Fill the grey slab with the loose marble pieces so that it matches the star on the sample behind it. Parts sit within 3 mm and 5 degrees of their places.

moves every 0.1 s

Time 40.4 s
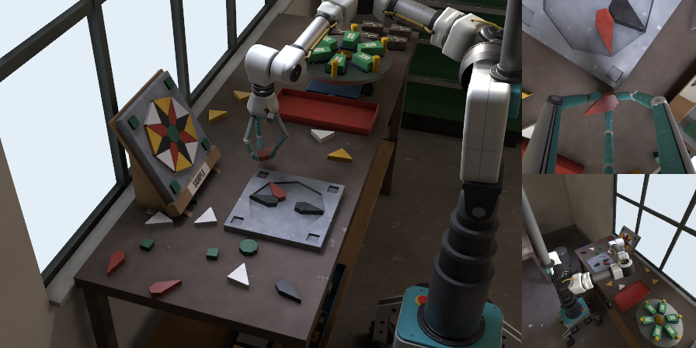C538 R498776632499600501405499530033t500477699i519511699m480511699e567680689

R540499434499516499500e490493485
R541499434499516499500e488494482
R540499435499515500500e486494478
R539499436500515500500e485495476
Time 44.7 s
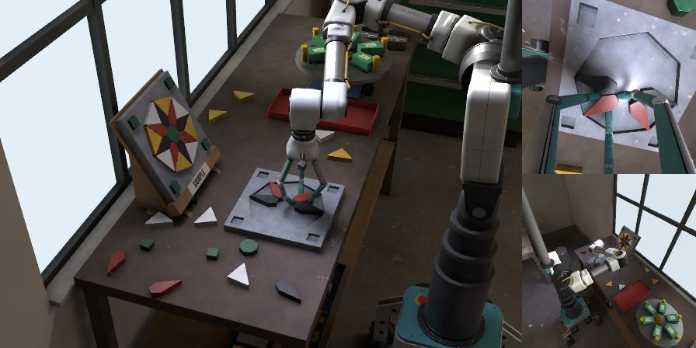C538 R522783594500600500417499556038t500474699i522512699m478512700e557680673

Rt500499500i502502500m497502500
Rt500499500i502501500
Ri501501500
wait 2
R500492499500499500500t500496501i504502500m497502500
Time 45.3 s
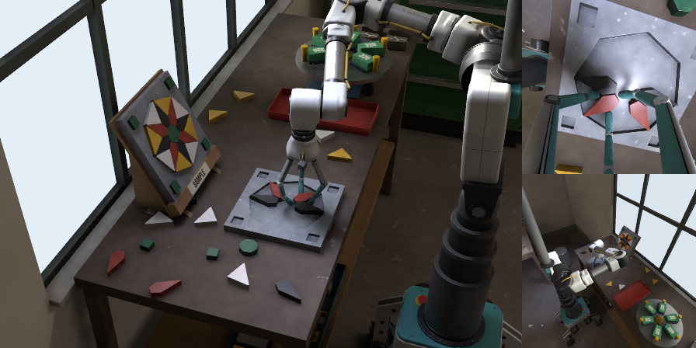C538 R522783594500600500417499556043t500472699i524514700m476514700e557680673

R500483499500497500500
R501468499500489500500t500497500e506482504
R501456498500480500500e508475504
R501445498500471500500
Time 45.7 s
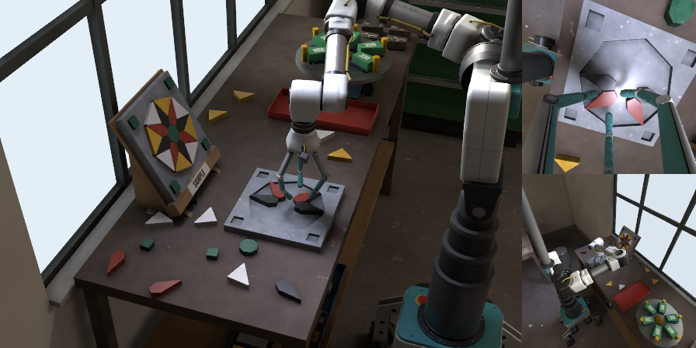C538 R521776594499600500412499548051t500468699i528516700m473516700e558675674

R501439498500465500500
R501438499500462499500
R501439499501460499500
R502441495501459499500
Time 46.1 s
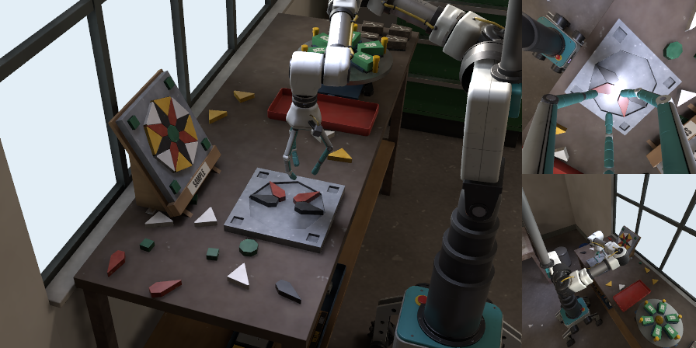C538 R521757594500600500401500511051t500468699i528516700m473516700e561667675

R503444489501459500500
R506449480500460500500e500484488
R508457471500461500500e496485481
R511468462500461500500
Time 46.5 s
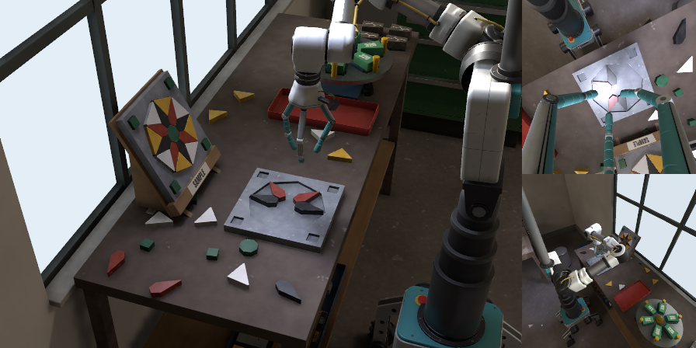C538 R523741590499600500406499467051t500468699i528516700m473516700e562662672

R513478454501460500500
R515487448501460500500
R515494444501460500500
R516497442500460500500
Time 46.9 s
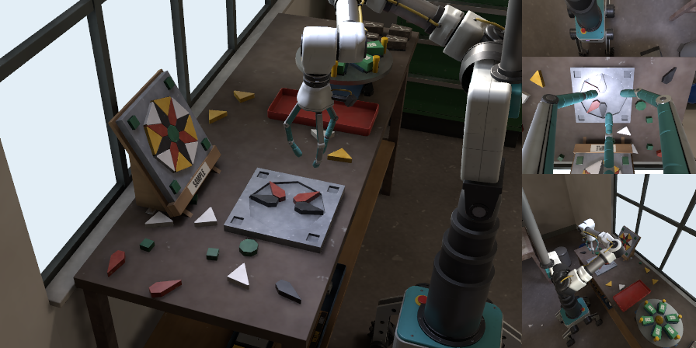C538 R527735575499600500428500431051t500468699i528516700m473516700e557661661

R517499440500460499500
R517500441500462499500e485508452
R516501444500465500500e488506453
R513502454500473500500
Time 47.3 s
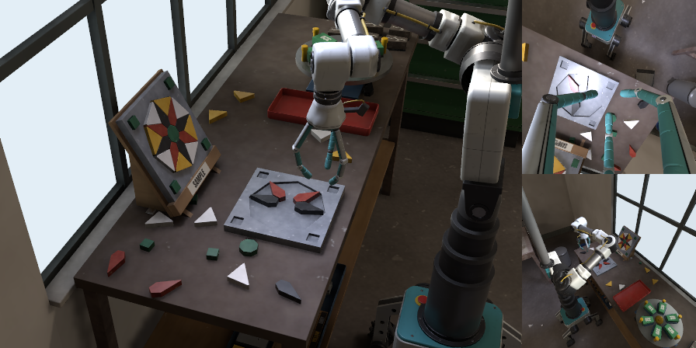C538 R532735557500600501463501407051t500468699i528516700m473516700e552663646

R510502466499480500500
R507502479499488500500
hold
hold
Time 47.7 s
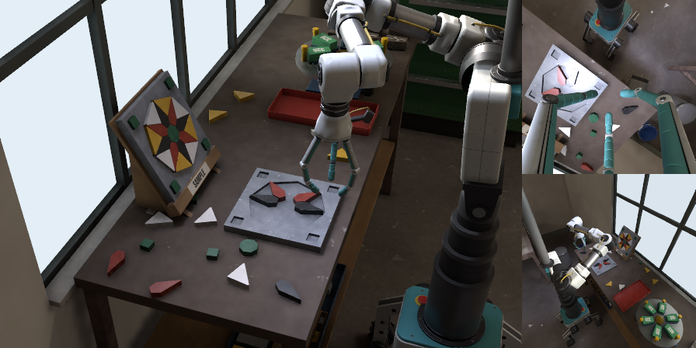C538 R535736548500600500480500402051t500468699i528516700m473516700e551664639

hold
hold
B500502501
B499509506
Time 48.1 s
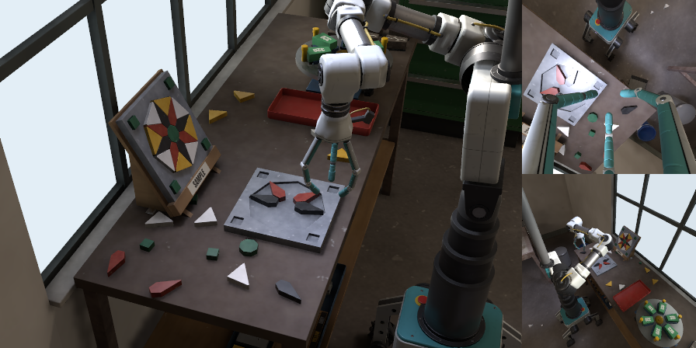C538 R535736548500600500481500402051t500468699i528516700m473516700e550664638

B496522515
B493537525
B491550534
B490557539
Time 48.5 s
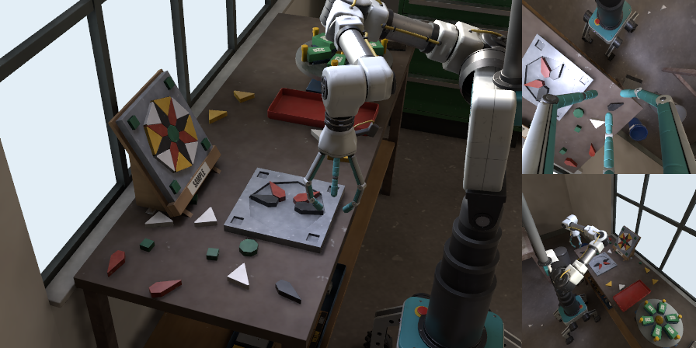C538 R536736529500600499487499401051t500468699i528516700m473516700e545665617

B489558540
B490553538
B491544532
B494531524
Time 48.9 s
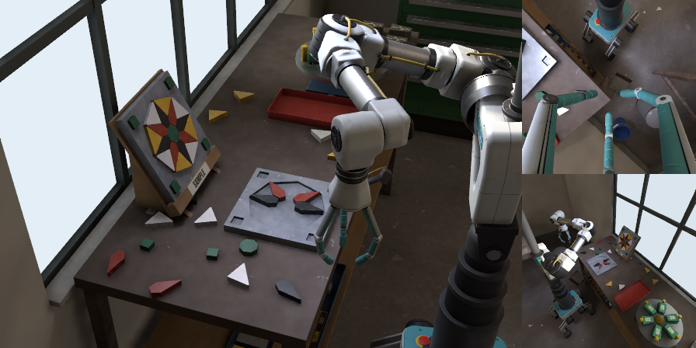C538 R538737491500600501498501400051t500468699i528516700m473516700e538664584

B496517514
B500508508
B504513511
B508528521
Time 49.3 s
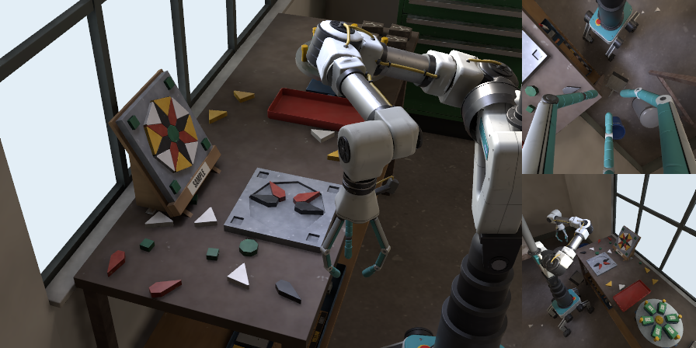C538 R540736485500600499502499400051t500468699i528516700m473516700e536664577

R499501494501500500500 B511544532
R500503486 B514555539
B515559542
B515557542
